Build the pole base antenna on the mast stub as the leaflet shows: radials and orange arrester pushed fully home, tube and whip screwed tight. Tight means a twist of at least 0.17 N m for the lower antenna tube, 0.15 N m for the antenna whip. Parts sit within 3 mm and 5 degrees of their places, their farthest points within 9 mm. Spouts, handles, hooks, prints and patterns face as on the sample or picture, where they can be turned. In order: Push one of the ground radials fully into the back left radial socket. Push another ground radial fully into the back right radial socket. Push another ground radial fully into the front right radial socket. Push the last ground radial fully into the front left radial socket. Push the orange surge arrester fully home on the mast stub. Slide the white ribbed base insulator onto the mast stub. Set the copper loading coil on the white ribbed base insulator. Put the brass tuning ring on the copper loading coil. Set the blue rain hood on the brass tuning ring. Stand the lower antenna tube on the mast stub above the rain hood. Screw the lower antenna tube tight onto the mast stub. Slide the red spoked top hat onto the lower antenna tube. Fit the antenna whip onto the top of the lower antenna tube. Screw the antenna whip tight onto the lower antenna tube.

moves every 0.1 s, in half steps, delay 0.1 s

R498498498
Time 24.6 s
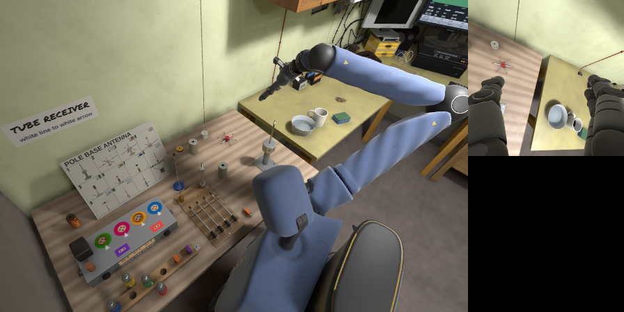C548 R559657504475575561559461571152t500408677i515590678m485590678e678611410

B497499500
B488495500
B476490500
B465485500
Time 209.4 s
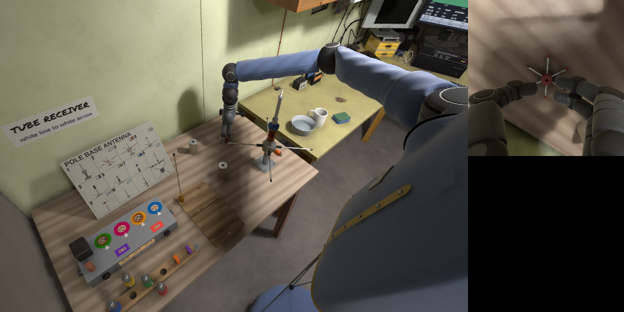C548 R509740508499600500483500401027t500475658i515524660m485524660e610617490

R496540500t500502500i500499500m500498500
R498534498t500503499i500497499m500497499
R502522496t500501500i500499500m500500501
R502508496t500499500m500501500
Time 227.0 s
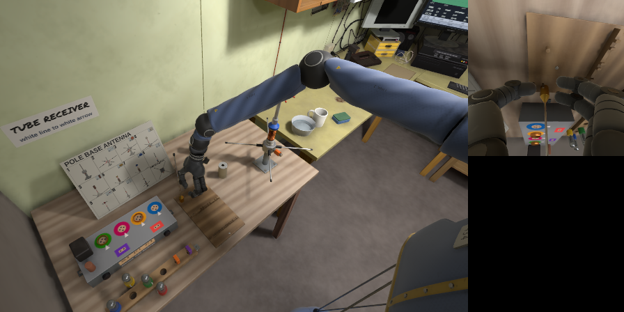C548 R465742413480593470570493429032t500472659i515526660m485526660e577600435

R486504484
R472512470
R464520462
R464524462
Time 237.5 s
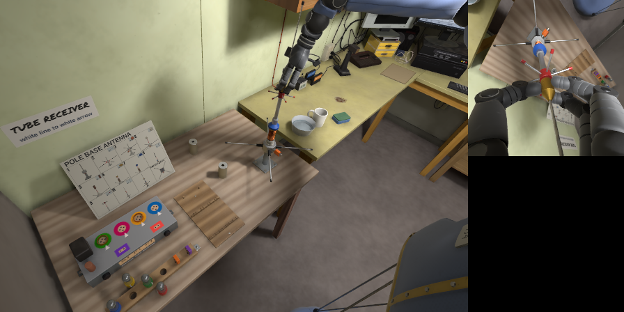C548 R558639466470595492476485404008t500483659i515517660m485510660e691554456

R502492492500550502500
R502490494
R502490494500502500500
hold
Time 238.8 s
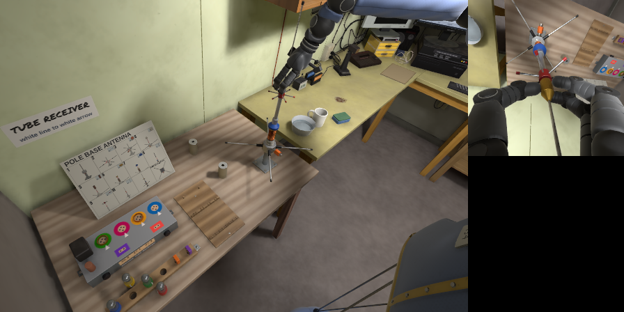C548 R559639466470595505441485421015t500480660i515520660m485513661e693554456

R500494494524502504500t500496500i500501500
R502492492542500504500t500499500m500506500
R504486488530490502500t500501499
R508480486510474500500
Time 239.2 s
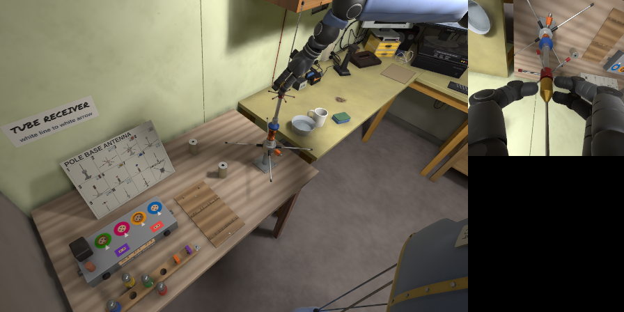C548 R559638466467592522441499419024t500476659i515522660m485522660e694554456

R524486490500452496500e548524492
R540498492498434494500e564532489
R544506504498426496500e560536489
R538512522498426498500e542534492
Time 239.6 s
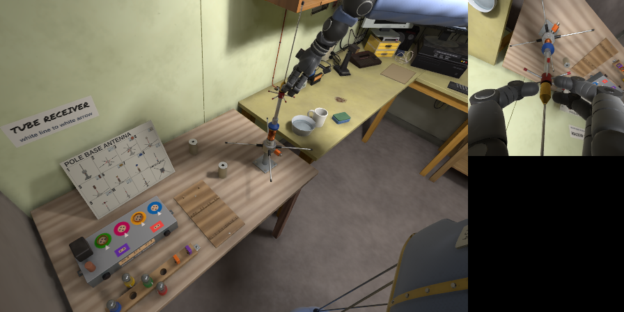C548 R565637465463593510477501403023t500476659i515522660m485522660e702557454

R526516538498432498500e516520498
R499512562500444498500e482496506
R477502580500458500500
R471496572500478500500
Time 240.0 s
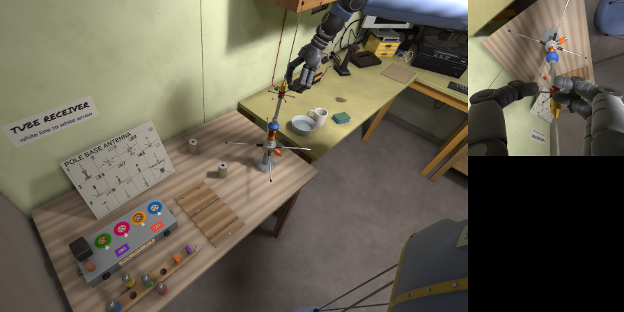C548 R568639476463593491524500403023t500476659i515522660m485522660e705561454

R476498548
R474496510
R474494476
R486494460
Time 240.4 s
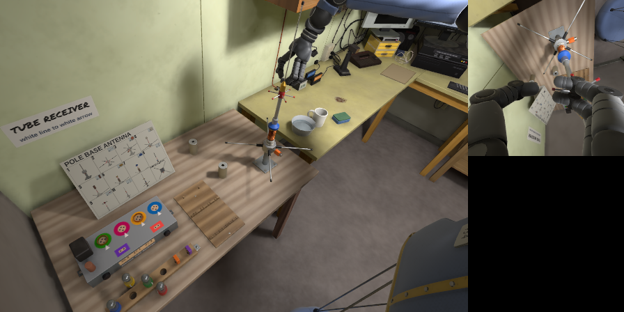C548 R562640485464593488530499405023t500476659i515522660m485522660e696557456

R504498456502500500500
R510498452
R508498450m500509504e518506496
R502498466m500508503e508502498
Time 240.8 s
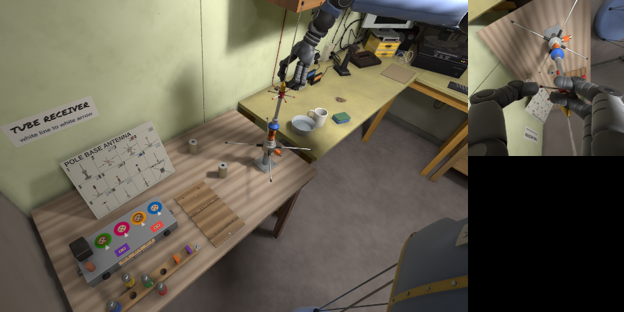C548 R564640476464592488530500405021t500476659i515522660m485517658e699558456

R496498482m500510504e502500500
R492498490m500509504
Rm500511505
Rm500512506
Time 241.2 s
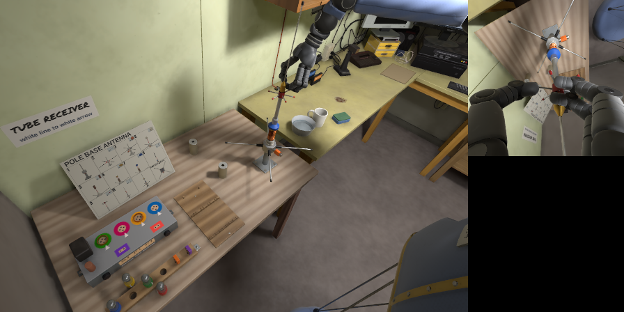C548 R564640474464592488530500405021t500477659i515522660m485517657e700558455

R492496486m500512506
R496496468m500513507
R502496452m500514507
R514496470m500516508
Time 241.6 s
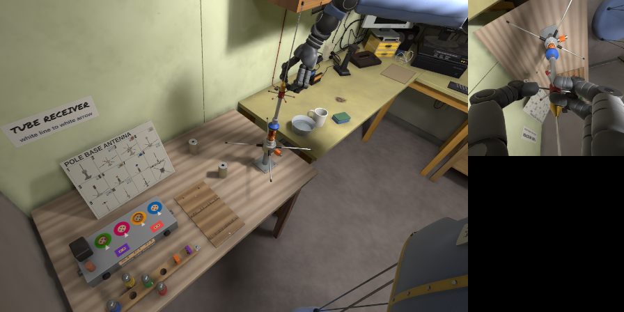C548 R566640472464592488530500405021t500477659i515522660m485518657e701559455

R522498504m500514507
R514500542m500497499
R493500564m500492496
R460500558m500491496e446478512
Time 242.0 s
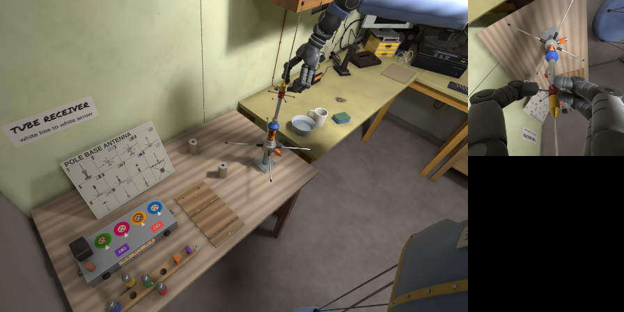C548 R567640475464593489530500405027t500476658i515522660m485529664e703560455

R442498538e432468511
R464494496e468488506
R500492460e512506498
R520492442
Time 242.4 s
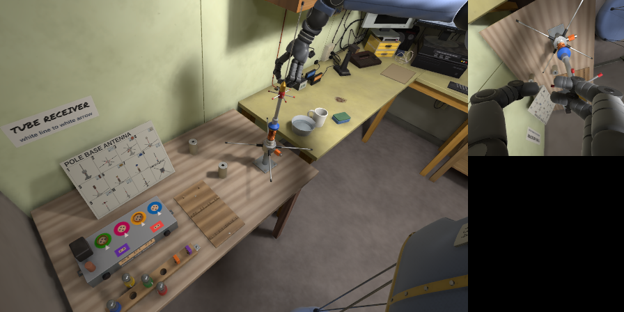C548 R560640482464593488530499405020t500476659i515522660m485516658e694556456

R521494436m500510504
R511494434m500513505
R506494444m500512504
R514494472m500514505
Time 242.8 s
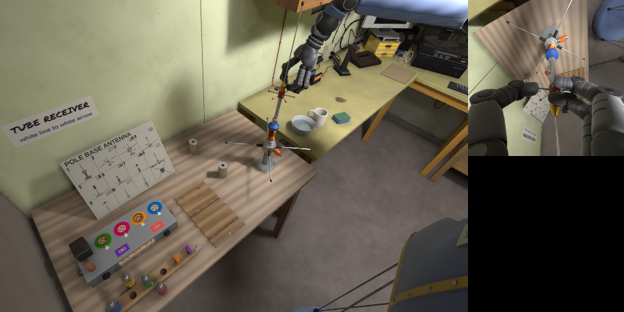C548 R566640471464593489530500405020t500477659i515522660m485515657e701559455

R522494504m500513505
R514500540m500502501
R493500562m500496499
R460498558m500494498e444474512
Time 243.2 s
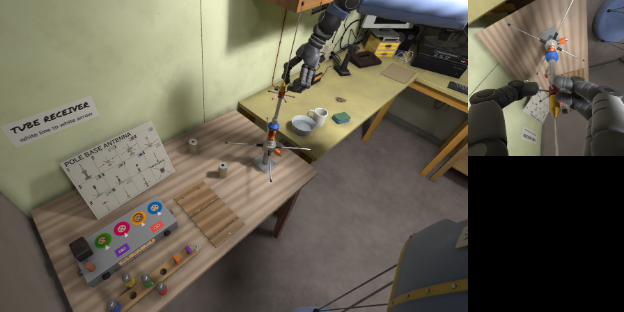C548 R567640475464593489530500405026t500476658i515522660m485527662e703561455

R442496536
R464494496
R500494462
R520494444
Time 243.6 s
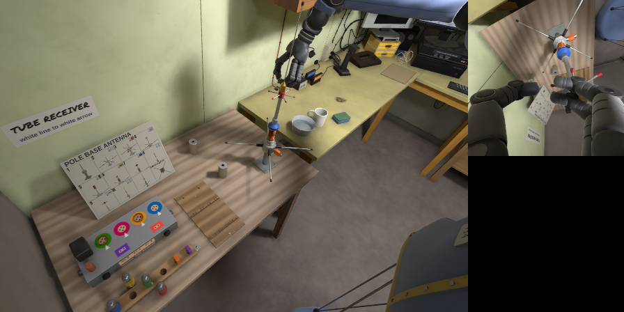C548 R560640482464593488530499405020t500476659i515522660m485516657e694556456

R521496436m500511505
R511496434m500514506
R506494444m500512505
R516494470m500514506
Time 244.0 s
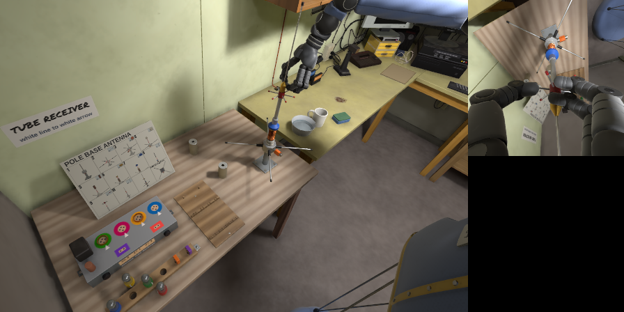C548 R566640472464592488530500405020t500477659i515522660m485516657e701559455

R524496504m500513506e522510494
R514500540m500502501e504498498
R491498562m500496498
R460496556m500494498
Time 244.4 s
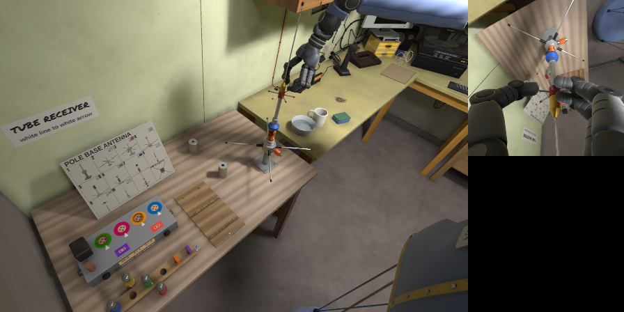C548 R567640475464593489530500405026t500476658i515522660m485527662e703560454

R442498536
R464496496m500498499
R500494462
R520494444e532510494
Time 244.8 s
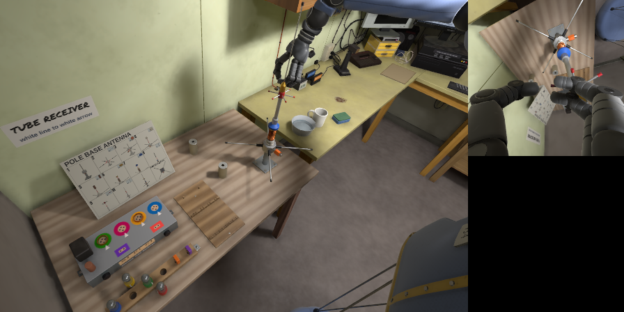C548 R560640483465593488530499405021t500476659i515522660m485519659e694557456

R523494436m500510504e528510494
R513494432m500514506e526508494
R506496442m500512505
R514496472m500514506
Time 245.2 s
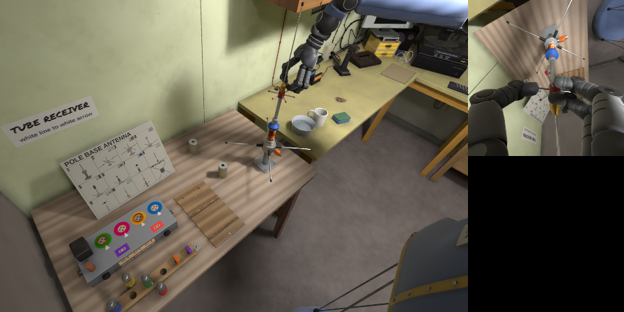C548 R566640471464593489530500405020t500477659i515522660m485516657e701559455

R522494506m500513506
R514498540m500502501
R493498560m500496498
R462498556m500494498
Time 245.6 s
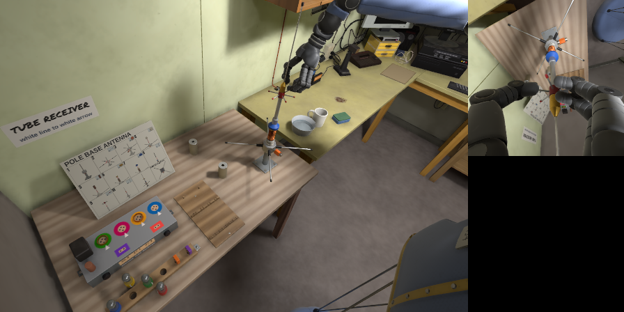C548 R567640475464593489530500405026t500476658i515522660m485527662e703560454

R442498538e432474513
R464496498
R500494462
R520494444
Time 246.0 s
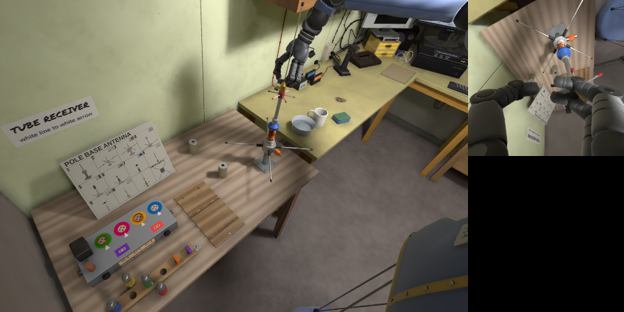C548 R560640482465593488530499405020t500476659i515522660m485516658e694556456

R521494436m500510504
R513494432m500515506
R508496442m500513505
R516496472m500515506
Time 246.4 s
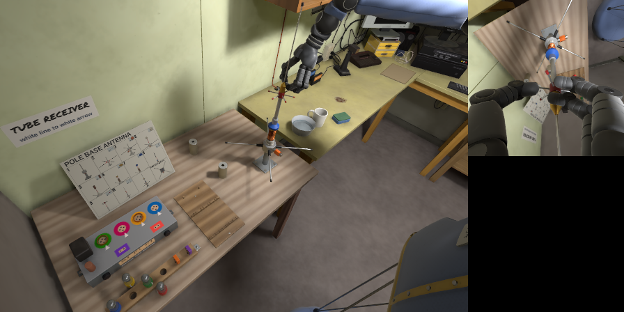C548 R565640472464592489530500405018t500477659i515522660m485513656e701559455

R526498502m500518507e524510494
R514500538e506498498
R491502560m500498499
R460502558m500494498
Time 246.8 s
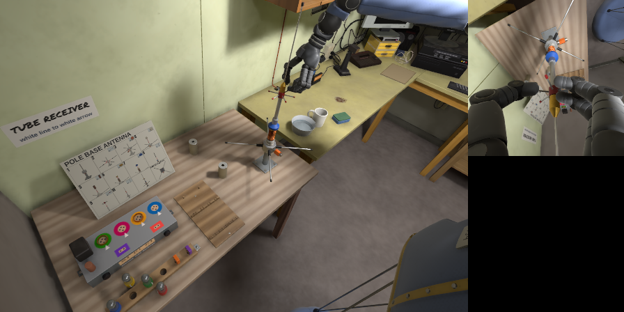C548 R567640475464593489530500405027t500477659i515522660m485530662e704560454

R442500538m500493498
R464496496
R500494462
R518494442
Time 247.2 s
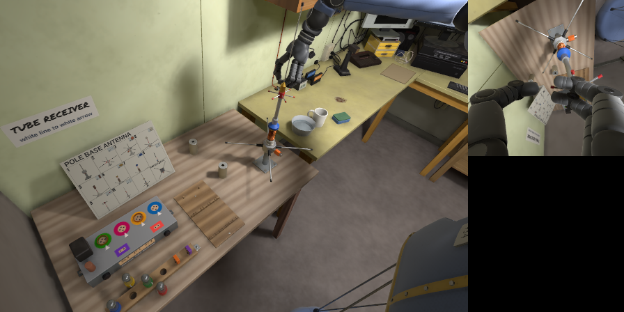C548 R560641482464593488530499405021t500476659i515522660m485517658e694557456

R521494440m500510504
R510496452m500517507
Rm500518507e504494498
Rm500517506
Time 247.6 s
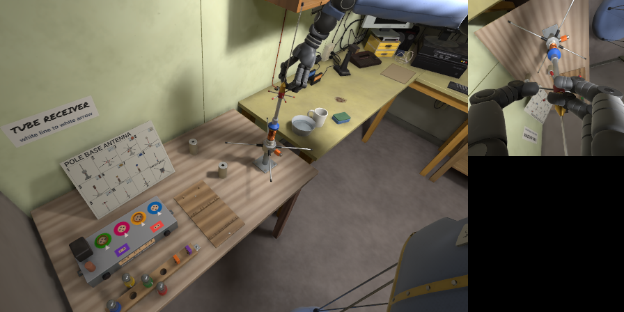C548 R564641474464592488530500405018t500477659i515522660m485513657e700559456

Rm500519506
R494496484m500519507
R502494470m500520507
R510490458502496498500m500520507
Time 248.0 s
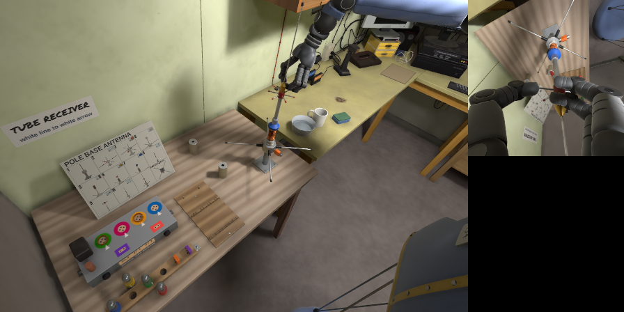C548 R564641474464592488530499405021t500477658i515522660m485518657e700558455

R518482470502474498500m500520507
R516474488502448500500m500516506
R494472494502438500500m500496499
R470476488500440498500m500488497e424454509
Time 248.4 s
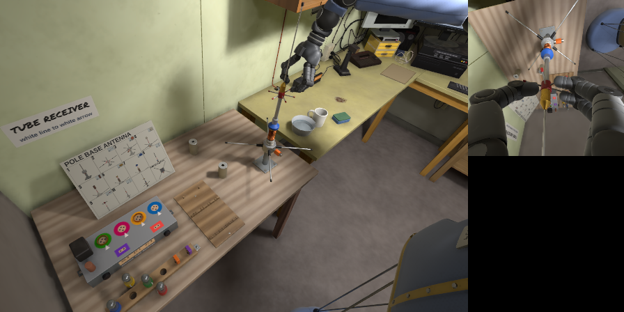C548 R567637470468592480554501416030t500476658i515522660m485536664e700558455

R460492476498462500500m500487496
R464508468496486504500
R482520474496498504500
R494522486498500504500
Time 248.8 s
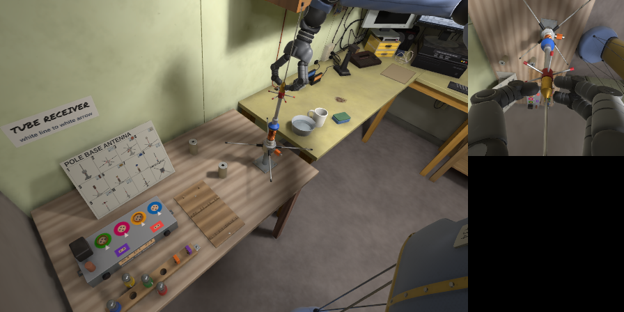C548 R559637466472592471572500430024t500476659i515522660m485523660e689552456

R498512494
R500504496
hold
hold
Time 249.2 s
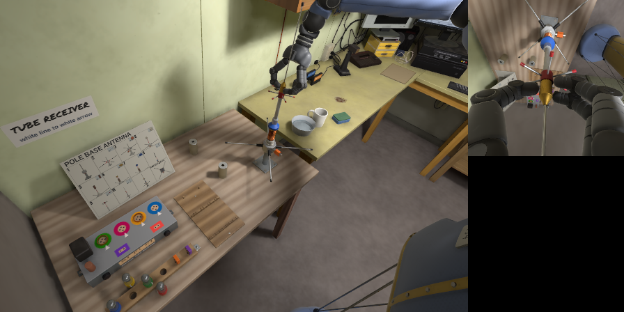C548 R559640465471591471572501430023t500476659i515522660m485523660e689554457

Rt500502500i500496500m500496500
Ri500495500m500495500
Rt500503500i500495500m500495500
Rt500504500i500499500m500495500
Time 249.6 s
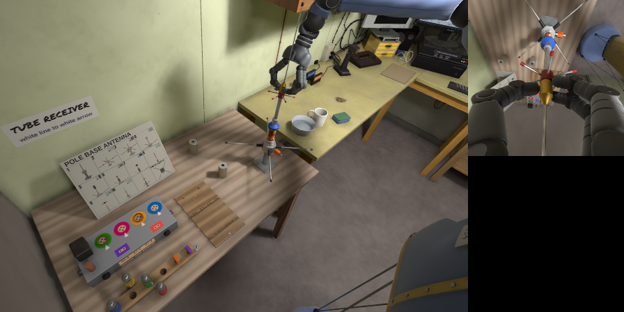C548 R559640465471591471572501430019t500478659i515519661m485519660e689554457

Rt500499500m500495500
Ri500500499m500495500
Rm500495500
Rm500495500
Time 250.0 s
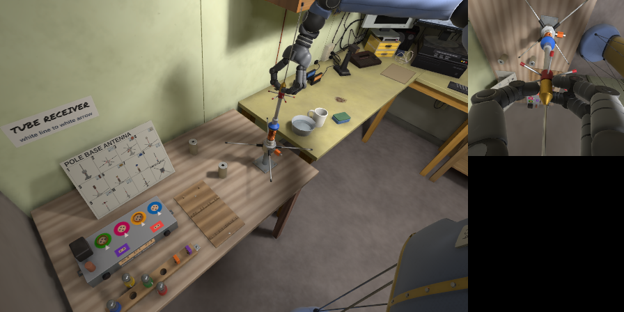C548 R559640465471591471572501430016t500478659i515519661m485514660e689554457

Rt500504498i500497498m500498498
Rt500511495i500492496m500493495
Rt500514493i500489495m500491494
Rt500512494
R500496498500504500500t500512494i500488495
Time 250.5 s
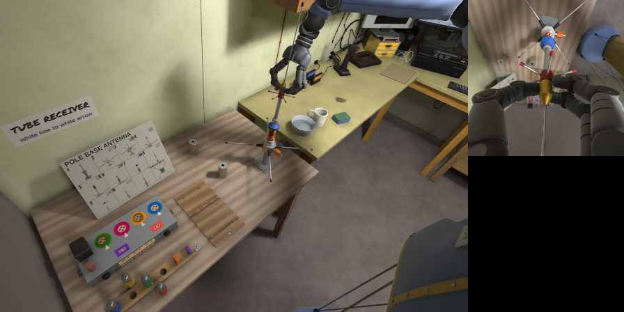C548 R559640465471591471572500430012t500480658i515519660m485511659e689554457

R500496498500516500500
R500496498500530502500i500487494m500491495
R502496496500536502500t500514492i500485493m500490494
R502496498500538502500t500515491i500483492m500490494e536514494
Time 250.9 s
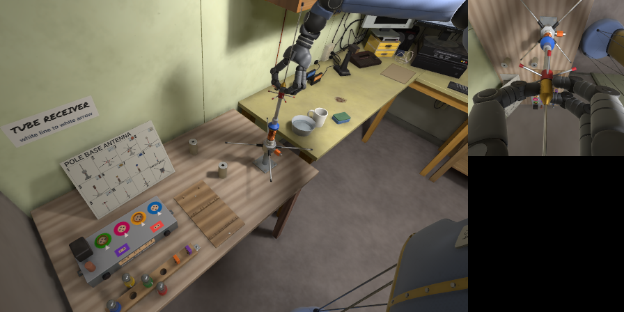C548 R559640465468591474563500423011t500481658i515519660m485510659e692556457

R502496498500538502500t500516490i500483491m500490494
R502496498500536502500i500482491
R502496498500528502500
R500494498500520502500
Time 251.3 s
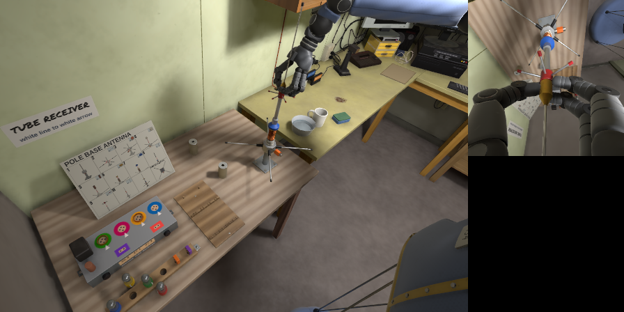C548 R559640465463591483541500409010t500481658i515519660m485509659e697558456

R500494498500514502500
R500496498502514502500
R500496496500496500500
hold
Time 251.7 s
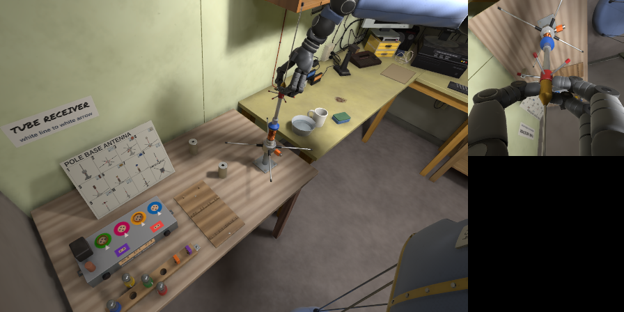C548 R559640465462591488530500405011t500481658i515519660m485510659e699559456

hold
hold
hold
R502496496502512502500t500513492i500486493m500493497
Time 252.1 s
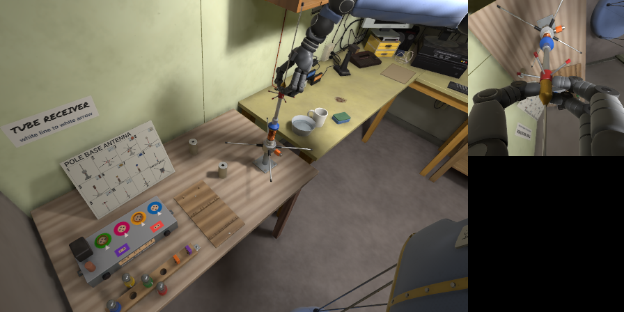C548 R559640465463592485534499406010t500481658i515519660m485509659e698559456

R500496496502522502500t500514492i500485493
R500496496500518502500t500515490i500484491m500491495
Rt500516489i500486493m500490494
hold
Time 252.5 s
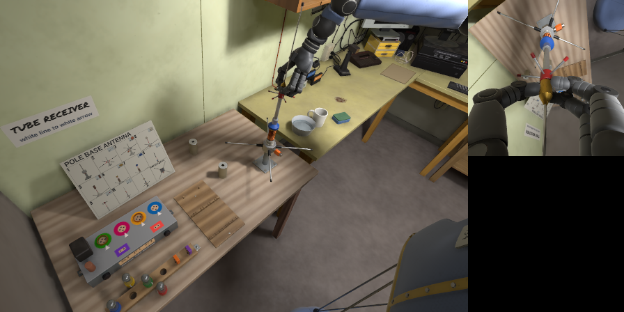C548 R559640465461591489524499403009t500481658i515516658m485510659e699560456

Rm500490495
R502496496502504502500
R502496496502516502500
R502496496502530502500
R502496496500536500500
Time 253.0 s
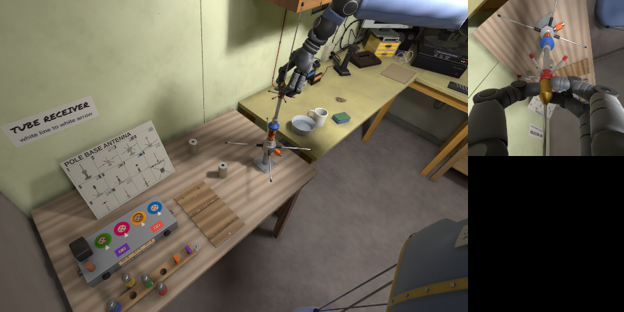C548 R559640465460591493516499401009t500481658i515516658m485509659e700560456

R502496496500538500500e508500498
R502496496502540502500
R504496496502536502500
R504496496502524502500i500486494m500493496
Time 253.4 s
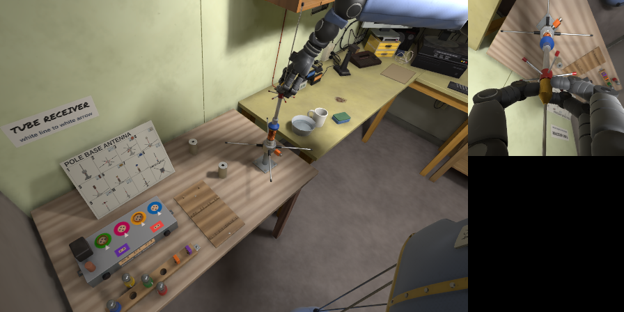C548 R558640466460592503489499401008t500481658i515516658m485507659e700560455

hold
hold
R504496496502514502500
R504496496502528502500
